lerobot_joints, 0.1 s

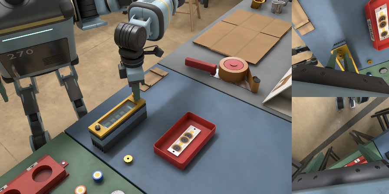R joints 140 47 -85 127 -72 96 -98, 394 -177 157, 0 0 -100, 0 100 0, 110. L joints 143 52 -104 107 -78 88 130, 506 265 108, 0 0 -100, 97 -23 0, 23. Torso joints 298. Base. Camera 1181 37 715, -70 27 -66, 40 91 -5
{"right_j1.pos": 139.7, "right_j2.pos": 46.9, "right_j3.pos": -85.3, "right_j4.pos": 127.0, "right_j5.pos": -71.7, "right_j6.pos": 96.2, "right_j7.pos": -98.4, "right_grip.pos": 100, "left_j1.pos": 143.3, "left_j2.pos": 51.8, "left_j3.pos": -104.1, "left_j4.pos": 107.0, "left_j5.pos": -78.0, "left_j6.pos": 87.7, "left_j7.pos": 130.2, "left_grip.pos": 21, "t1.pos": 298.3, "forward.pos": 0.0, "left.pos": 0.0, "turn_left.pos": 0.0}

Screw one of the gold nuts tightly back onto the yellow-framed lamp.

{"right_j1.pos": 139.7, "right_j2.pos": 46.9, "right_j3.pos": -85.3, "right_j4.pos": 126.9, "right_j5.pos": -71.7, "right_j6.pos": 96.2, "right_j7.pos": -98.4, "right_grip.pos": 100, "left_j1.pos": 143.5, "left_j2.pos": 51.7, "left_j3.pos": -104.5, "left_j4.pos": 107.0, "left_j5.pos": -77.9, "left_j6.pos": 87.5, "left_j7.pos": 118.2, "left_grip.pos": 17, "t1.pos": 298.2, "forward.pos": 0.0, "left.pos": 0.1, "turn_left.pos": 0.0}
